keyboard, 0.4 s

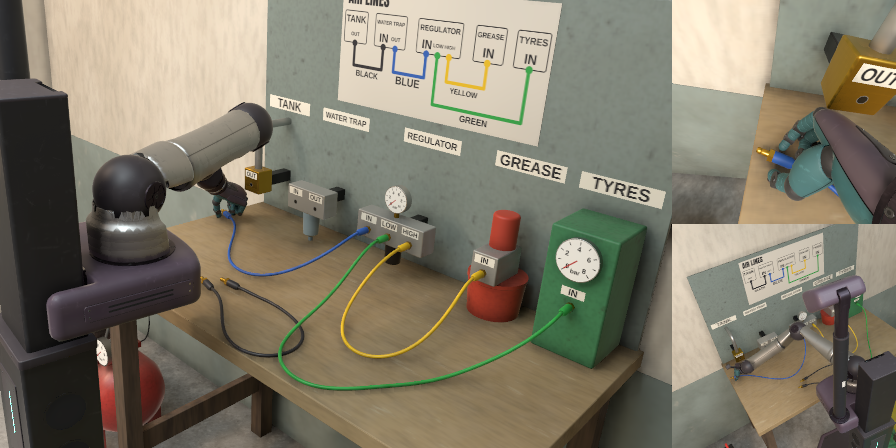R -269 669 1763, -21 90 37, 85 -1 52, 17, tips 16 23 124, 16 67 125, 7 44 69, -10 40 62, -21 39 56. Base. Camera 684, 2 36 93, 100 -6 0

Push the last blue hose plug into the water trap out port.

> a1 thumb -1 2 0 index 0 -2 0 middle 0 0 3 ring 0 0 3 little 0 0 1
